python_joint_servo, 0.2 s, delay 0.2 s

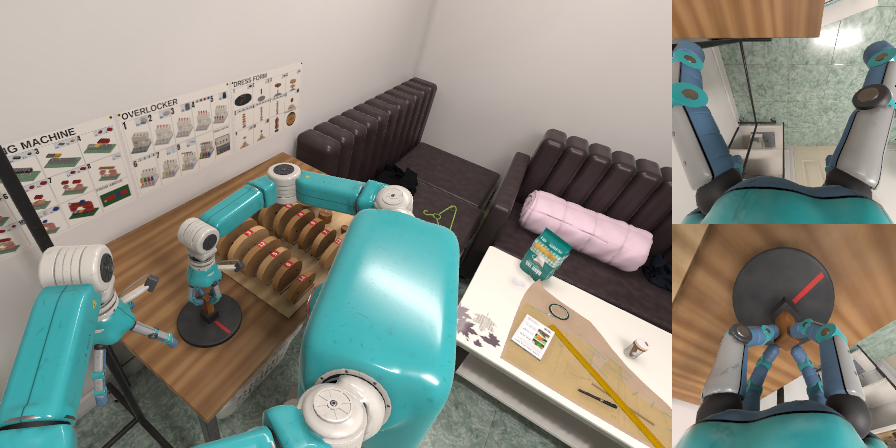R joints 82 26 -72 86 84 -87 3, 458 -27 106, -1 4 -100, 30 95 3, 24, tips 0 -16 122, 18 0 122, 0 21 123, -17 0 122. L joints 88 65 -59 105 -76 103 -92, 442 246 289, 0 0 -100, -89 -45 0, 126, tips 0 90 112, 90 0 112, 0 -90 112, -90 0 112. Torso joints 387. Base. Camera 58 477 917, 13 -75 -65, -95 -28 13
right.servo_j([1.437, 0.454, -1.259, 1.507, 1.464, -1.515, 0.058])
right.gripper.move(0.024)
right.move_thumb(0.000, -0.016, 0.122)
right.move_index(0.018, 0.000, 0.122)
right.move_middle(0.000, 0.021, 0.123)
right.move_ring(-0.017, 0.000, 0.122)
left.servo_j([1.544, 1.128, -1.034, 1.825, -1.329, 1.796, -1.599])
left.gripper.move(0.126)
left.move_thumb(0.000, 0.090, 0.112)
left.move_index(0.090, 0.000, 0.112)
left.move_middle(0.000, -0.090, 0.112)
left.move_ring(-0.090, 0.000, 0.112)
torso.move(0.387)
base.move(0.000, 0.000, 0.000)

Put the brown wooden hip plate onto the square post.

right.servo_j([1.494, 0.622, -1.174, 1.647, 1.577, -1.611, -0.001])
right.gripper.move(0.097)
right.move_thumb(0.000, -0.057, 0.123)
right.move_index(0.058, 0.000, 0.123)
right.move_middle(0.000, 0.059, 0.123)
right.move_ring(-0.058, 0.000, 0.123)
left.move_middle(0.000, -0.091, 0.112)
